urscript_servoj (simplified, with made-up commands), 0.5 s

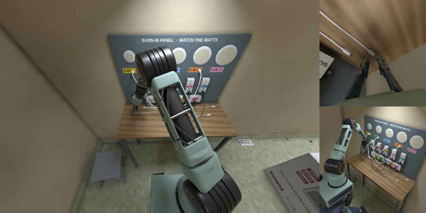R joints -30 46 -9 91 42 33 -74, 573 316 56, 15 34 -93, -91 42 0, 28. Torso joints 307. Base. Camera 0 133 684, 69 -1 -72, -2 -100 0
servoj([-0.5309, 0.8078, -0.1652, 1.5891, 0.7294, 0.5718, -1.2956])
rq_move(203)
set_torso([0.307])
set_base([0.000, 0.000, 0.0000])

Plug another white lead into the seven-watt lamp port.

servoj([-0.4631, 0.8607, -0.1001, 1.5852, 0.7330, 0.5472, -1.4223])
set_base([0.000, 0.000, -0.0001])
